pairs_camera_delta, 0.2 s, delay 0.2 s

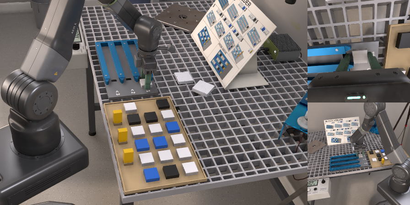R -31 -81 1487, -7 76 64, 25 64 -73, 52. Camera 1771, 6 -77 -63

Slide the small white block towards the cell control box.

position x=-12 y=-39 z=+36 rotation rx=+10.5 ry=-0.9 rz=+2.2
